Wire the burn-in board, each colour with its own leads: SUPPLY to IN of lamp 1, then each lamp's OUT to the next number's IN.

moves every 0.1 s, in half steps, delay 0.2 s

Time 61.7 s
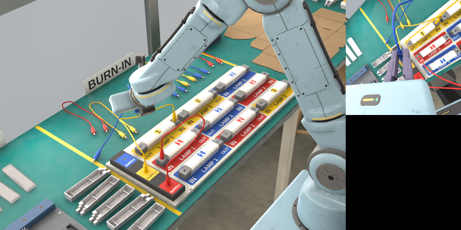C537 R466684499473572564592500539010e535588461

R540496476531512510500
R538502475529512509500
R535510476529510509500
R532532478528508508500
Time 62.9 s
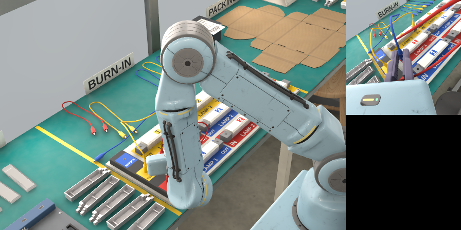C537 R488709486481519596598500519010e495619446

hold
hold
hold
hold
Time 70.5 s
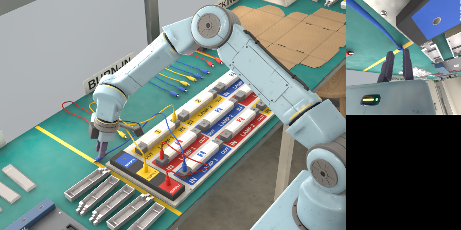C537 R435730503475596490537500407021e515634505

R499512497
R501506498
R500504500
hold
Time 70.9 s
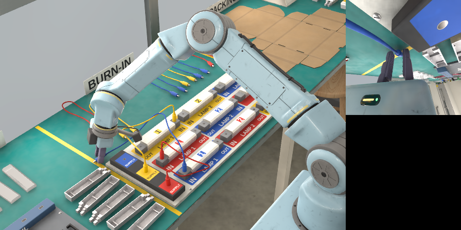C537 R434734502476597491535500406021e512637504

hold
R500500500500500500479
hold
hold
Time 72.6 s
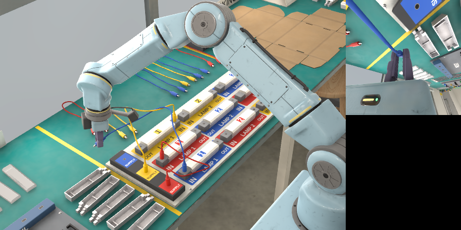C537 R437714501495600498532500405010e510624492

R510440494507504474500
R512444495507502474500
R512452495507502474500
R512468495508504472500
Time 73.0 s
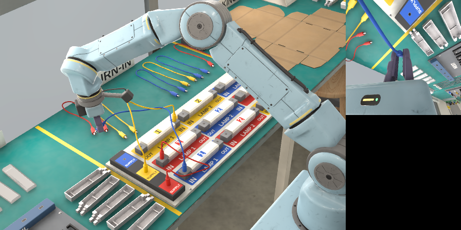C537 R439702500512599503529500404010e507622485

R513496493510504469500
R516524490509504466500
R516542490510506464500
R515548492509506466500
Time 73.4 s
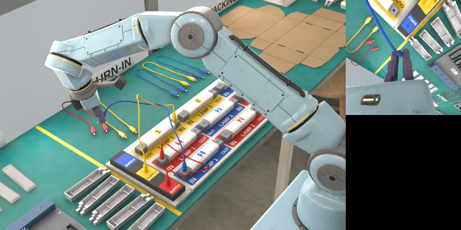C537 R443696499535593509526500403010e499626477

R515554490507506465500
R516556490507504465500
R515558490507504465500
R514558491506504467500
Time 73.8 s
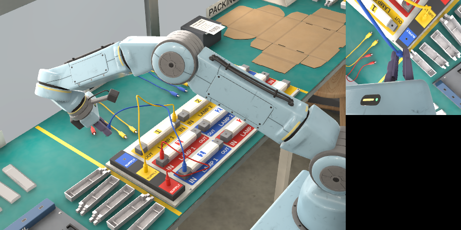C537 R446705497556582512522500402010e491636473

R511552492506504471500
R507536495504504479500
R506518497501502489500
hold
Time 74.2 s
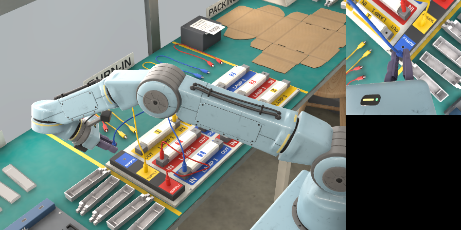C537 R449718495576564514518500402010e482657467

hold
hold
hold
R511504506503500499500
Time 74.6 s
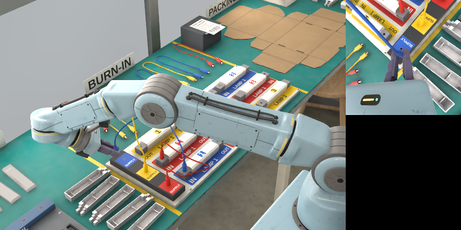C537 R449720495578561514518500402010e481658467

R520508508e510482516
R521506507503500499500e510480519
R518506505
R510506503
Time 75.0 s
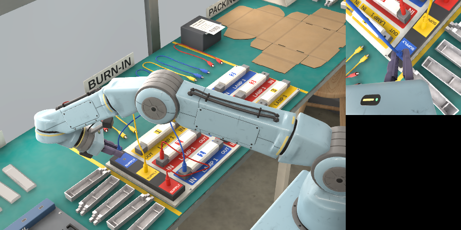C537 R452721496578561514518501402010e482656468

R504508502
R500508500
R500508500
R500510500
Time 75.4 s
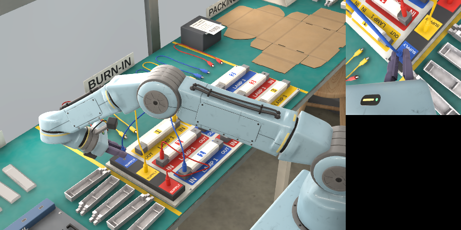C537 R454723497578561515518501402010e483654470

R500514500
R501520503
R502524501
R502524501
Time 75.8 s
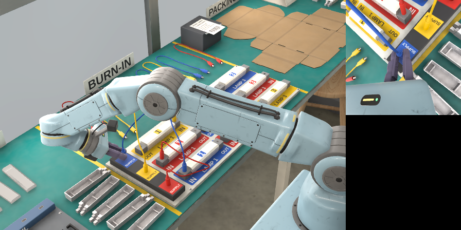C537 R454724497578561515517502402010e483656470

R501522503500500500500
hold
hold
R501508503
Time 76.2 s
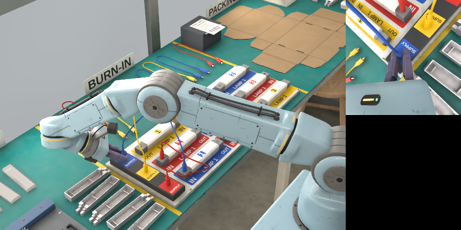C537 R454726497578560515517502402010e483657470

R501502503499500502510
hold
R501500503
hold
hold
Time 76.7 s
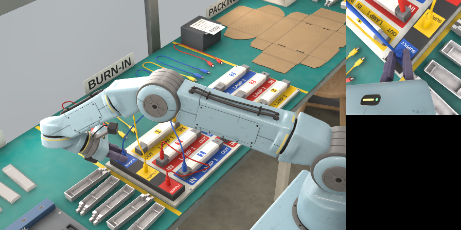C537 R454726497578561515517502402021e483657471

hold
R483478498497500501500
R466454496495500504500
R466426505496504512500
R480410517497508519500
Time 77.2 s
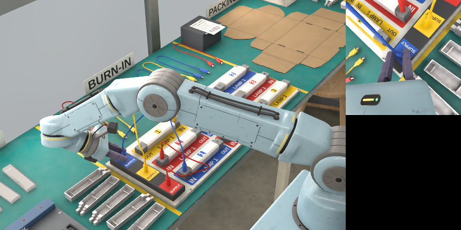C537 R453724496578561514517501401021e483657470

R491400527497508523500
R496402529498508526500
R497408532496510529500
R498418535497512532500
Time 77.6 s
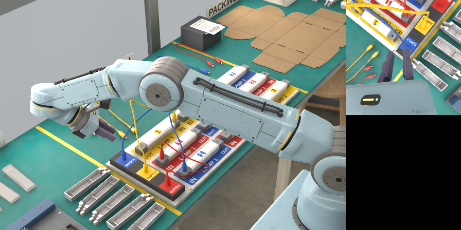C537 R448706499570571509513500401021e486647471

R498450535499512531500
R497480537499512531500
R497498537499512531500e545468544
R497504537499512531500
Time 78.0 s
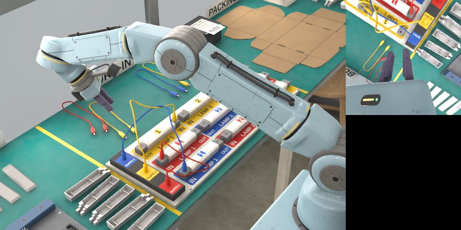C537 R447689507552586503505500400021e495632477

R497504537501512532500
R497506537503512533500
R497504537503512533500
R496504538503512533500
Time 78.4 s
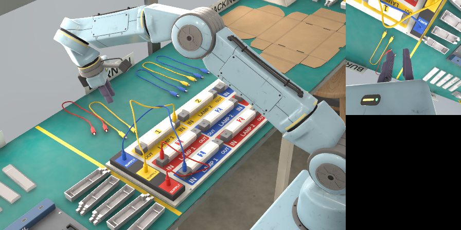C537 R446689516527596499495500400021e507623487

R496508534503510529500
R497510528503516524500
R496506516504548513500
R499502506503584504500
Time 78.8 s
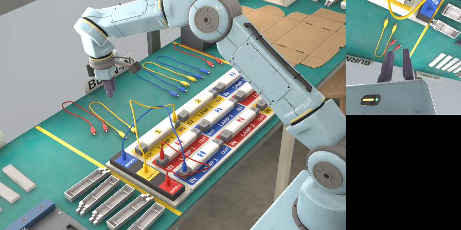C537 R445691522506600499487500401021e514620492

R500500500501600498500
R500500500501606498500
R498500499501608498500
R498500499499610497500
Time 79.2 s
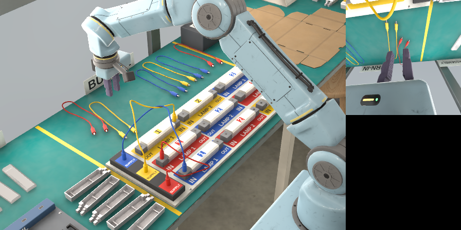C537 R445691525500600500430500428021e514617489

R500500500498608499500e490498485
R502502501500604500500
R502500501501566498500
R498500499501524498500
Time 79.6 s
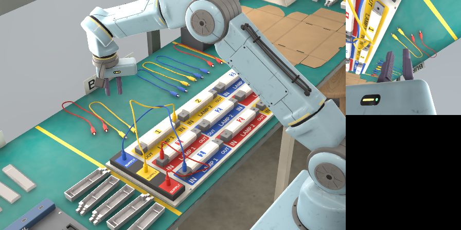C537 R445691524500600500400500494021e512617486

R500500500500504500500
hold
R500500500500504500500
R500500500500540500500
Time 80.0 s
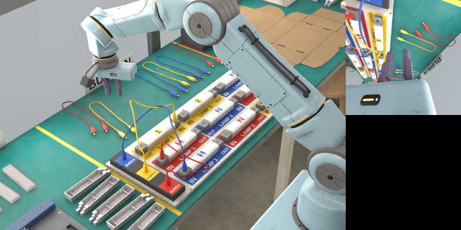C537 R445692524500600500403500524021e511616484

R500500500498584499500
R498500499499604497500
R498502499501610498500
R500502500501610498500
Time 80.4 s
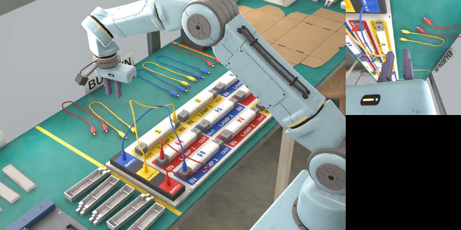C537 R445691525500600499421500561021e508617481

R502500501500606500500
R500500500500608500500e488502480
R501500498501610498500
R500500500501608498500
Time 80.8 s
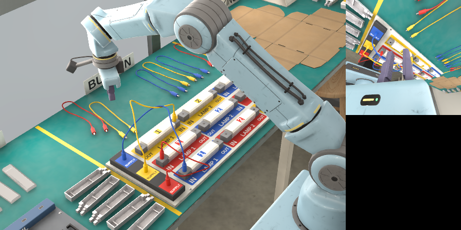C537 R445692525500600500493500600021e505617475

R498502499499604497500
R503514508495570493500
R504532518489532487500
R506558528482512482500
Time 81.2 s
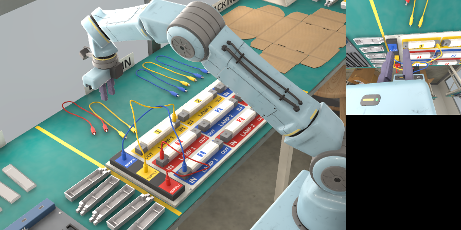C537 R445692525501600499564500577021e500621472

R506580528479510480500
R506596528479510480500
R507596526480508483500
R507588522481506485500
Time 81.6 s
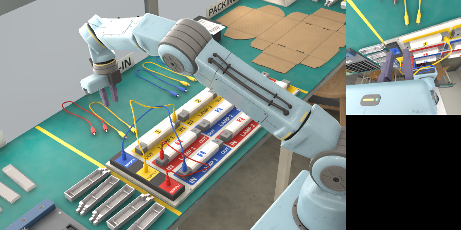C537 R446703529512598487573500569021e496635481

R503576520484506487500
R502554513491504491500
R503532508496504495500
R501512503496502498500
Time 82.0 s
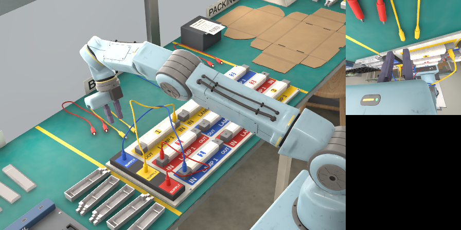C537 R447724535524593472576500564021e494666496

hold
R500502500
hold
hold
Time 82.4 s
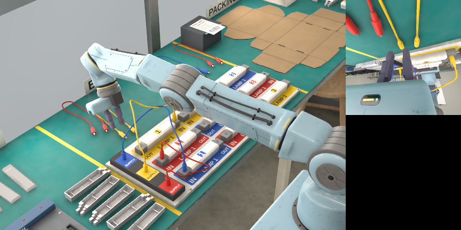C537 R447727536525592469577500563021e495671498

R502510496502500501500
R505522494
R506524492
R505524496
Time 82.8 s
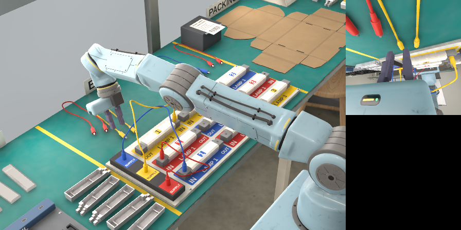C537 R447728535525592470577500564021e494669497

R502518496
R501514498
R500506500502500501500
R500502500
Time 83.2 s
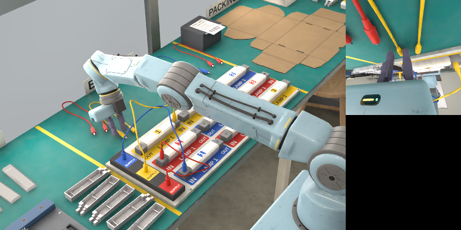C537 R448733534525592470577500564021e494668495

R500500500
hold
R500500500500500500479
R500500500
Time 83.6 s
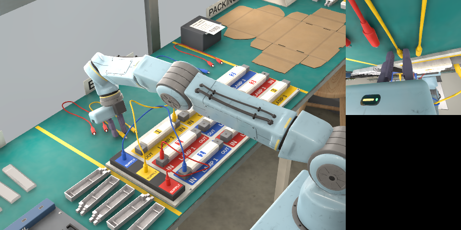C537 R448734534524593471577500564021e493667495

hold
hold
hold
hold
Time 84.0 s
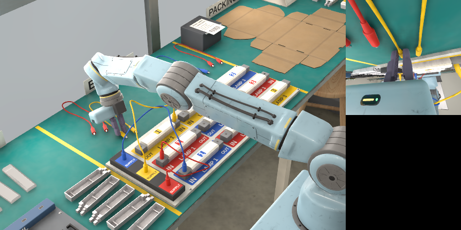C537 R448734534524593471577500564011e493667495

hold
hold
R500470500501496503500
R503438499503492504500
R505422496510484507500
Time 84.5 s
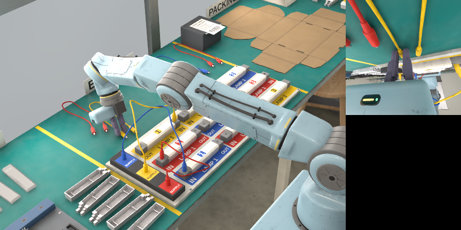C537 R448733534524593471577500564010e493665494

R507426495512476511500
R507426495513470514500e517396464
R509428496514470516500
R505432494513470518500
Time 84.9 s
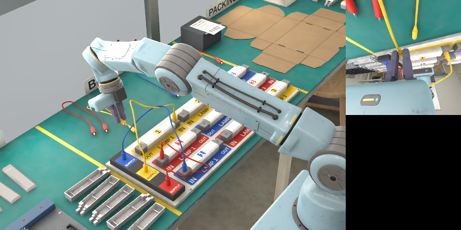C537 R449719533522595479569500572010e494650489

R504434493511470517500
R507432495511470517500
R507434495509472518500
R505440491509472518500
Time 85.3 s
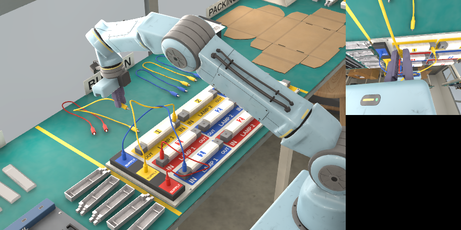C537 R451702532511599494547500588010e502625480

R505450491506470519500
R505466491506470519500
R506480492505472521500
R506488492503472520500
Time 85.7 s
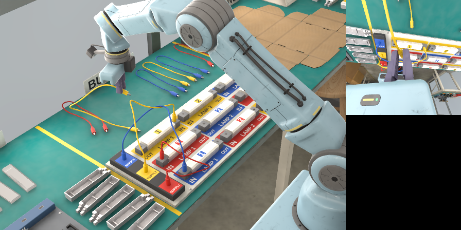C537 R452691530499600500529500596010e508614477

R506490492502470522500
R505492491501470521500
R506492489501470521500
R506492488498470521500
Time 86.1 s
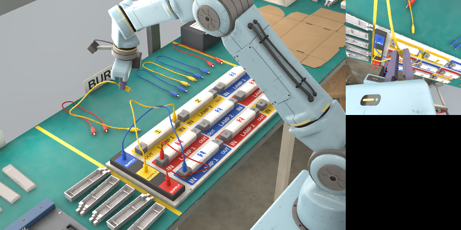C537 R454687528483599501507500600010e517606477

R506492488498472521500
R506494489496470521500
R506492488494470520500
R508492489493470521500
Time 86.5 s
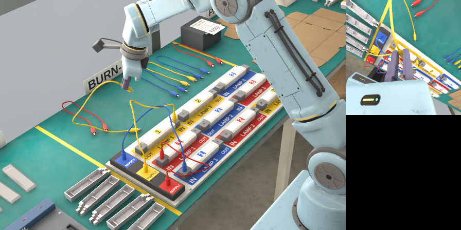C537 R455686525466594494481500598010e527601482

R506490488492470520500
R507492486490470519500
R507492486490472519500
R509492487490472519500
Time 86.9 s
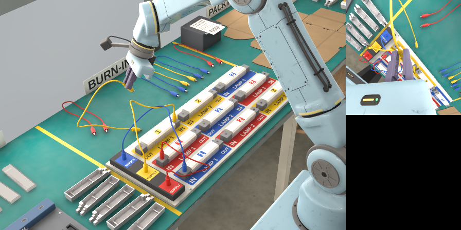C537 R457684523456587480459500591010e535601489

R509492487489470517500
R509494487489468517500e525520543
R510496485486470518500
R511504488484472517500
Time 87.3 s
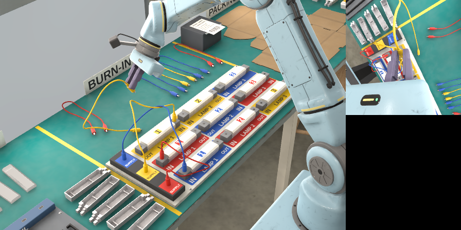C537 R459682520451580465442500581010e539603494

R510516485485470515500
R510534485485470515500
R512550486484470514500
R512560486483470511500
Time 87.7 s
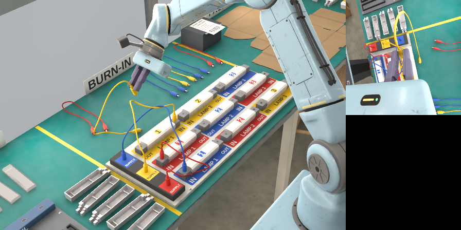C537 R461684517453569446425500566010e543609504

R512566486481470510500
R514568487482470509500
R514566487482472509500
R513566484480472508500
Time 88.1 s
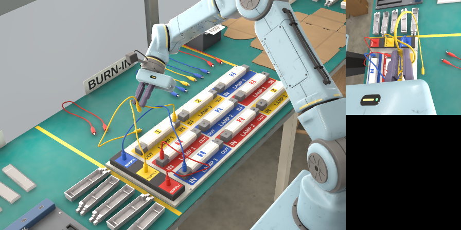C537 R463696513462556427411500546010e541624516

R514566487481472506500
R510556489487476504500
R509542491489482503500
R505524496493490501500
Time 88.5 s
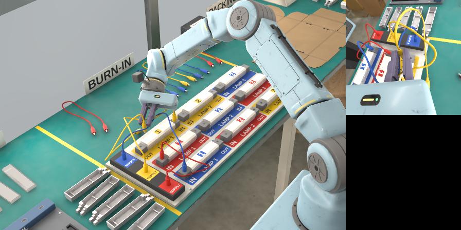C537 R467712510479542412403500524010e536646525

R503508499497496501500
hold
hold
hold
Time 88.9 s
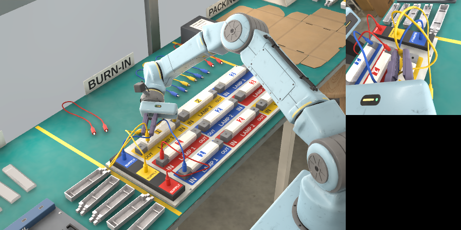C537 R468717509484538409401500517010e534651526

hold
R488504501501500498500
R476510503
R474512502
